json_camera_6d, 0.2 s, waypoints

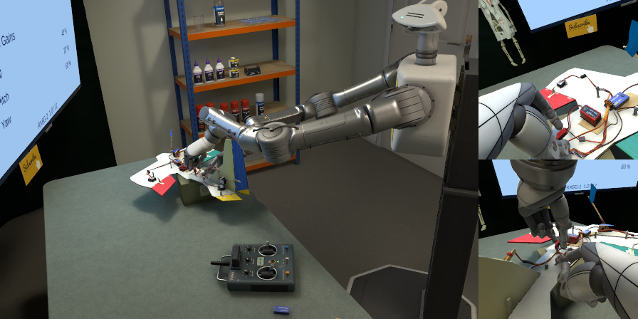R -75 74 1716, -29 95 -11, -89 -22 40, 0, tips 27 85 102, 35 119 132, 5 43 70, -11 41 63. L -178 29 1719, -8 74 66, 89 -24 38, 9, tips 16 -33 134, 17 -68 136, 7 -47 81, -11 -43 72. Camera 909, -6 -90 -43
{"right": {"position": [-0.075, 0.074, 1.716], "rotation": [-0.358, -0.211, -0.909, -0.888, -0.224, 0.402], "gripper": 0.000, "thumb": [0.027, 0.085, 0.102], "index": [0.035, 0.119, 0.132], "middle": [0.005, 0.043, 0.070], "ring": [-0.011, 0.041, 0.063]}, "left": {"position": [-0.178, 0.029, 1.719], "rotation": [-0.446, -0.622, 0.644, 0.891, -0.242, 0.383], "gripper": 0.009, "thumb": [0.016, -0.033, 0.134], "index": [0.017, -0.068, 0.136], "middle": [0.007, -0.047, 0.081], "ring": [-0.011, -0.043, 0.072]}}

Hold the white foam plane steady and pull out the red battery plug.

{"right": {"position": [-0.074, 0.081, 1.720], "rotation": [-0.372, -0.205, -0.905, -0.888, -0.204, 0.411], "gripper": 0.000, "thumb": [0.027, 0.085, 0.102], "index": [0.030, 0.120, 0.131], "middle": [0.006, 0.044, 0.069], "ring": [-0.011, 0.041, 0.063]}, "left": {"position": [-0.179, 0.030, 1.720], "rotation": [-0.446, -0.622, 0.644, 0.891, -0.243, 0.383], "gripper": 0.009, "thumb": [0.015, -0.033, 0.134], "index": [0.016, -0.068, 0.135], "middle": [0.006, -0.047, 0.080], "ring": [-0.011, -0.044, 0.071]}}
